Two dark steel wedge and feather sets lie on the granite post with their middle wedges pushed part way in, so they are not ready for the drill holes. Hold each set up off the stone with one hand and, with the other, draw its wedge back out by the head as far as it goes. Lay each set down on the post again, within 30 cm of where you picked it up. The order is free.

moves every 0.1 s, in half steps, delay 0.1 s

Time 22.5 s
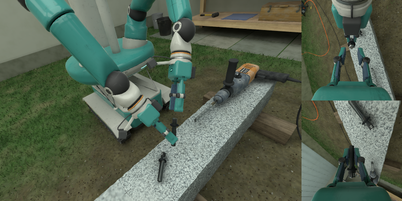C538 R502596326558577474467551579013e430493362 L508577341480578441470552580033e512490434

L495518482503500499500
L494524480
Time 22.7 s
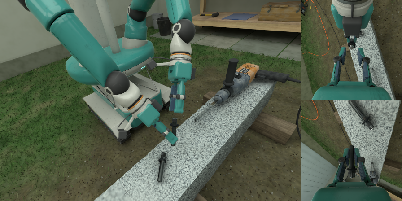C538 R502596326558577474467551579013e430493362 L508579339480579442470552580033e511493432

L495520482
L497514488
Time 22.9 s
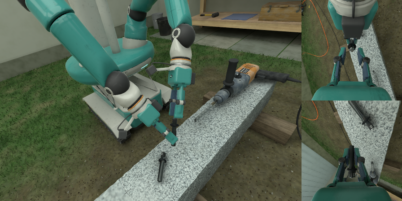C538 R502596326558577474467551579013e430493362 L507582337480579442470551580033e511496430

L498506490500500500500
hold
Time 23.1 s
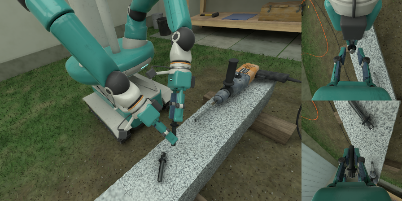C538 R502596326558577474467551579013e430493362 L507583336480579442470551580033e511497430

L498498499
hold
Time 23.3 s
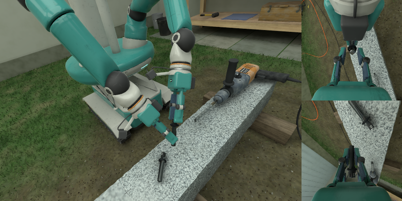C538 R502596326558577474467551579013e430493362 L507583336480579442470551581033e510497429

L500498500500500500475
hold
hold
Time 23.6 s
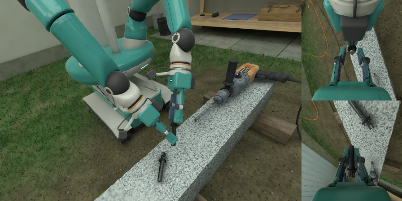C538 R502596326558577474467551579013e430493362 L507583336480579442470551581033e510498429

L499496502
hold
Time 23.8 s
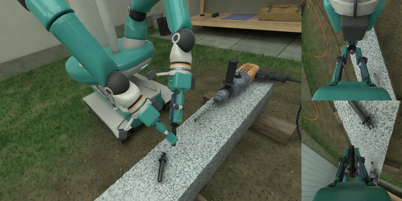C538 R502596326558577474467551579013e430493362 L507583336480579442470551581018e510498429

R499496502
hold
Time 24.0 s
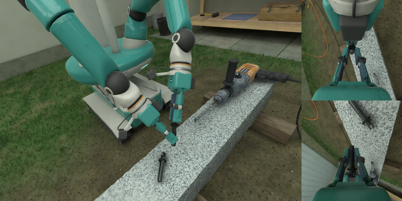C538 R502596326558577474467551579013e430493362 L507583336480579442470551581017e510498429

hold
L501492503
L502488505
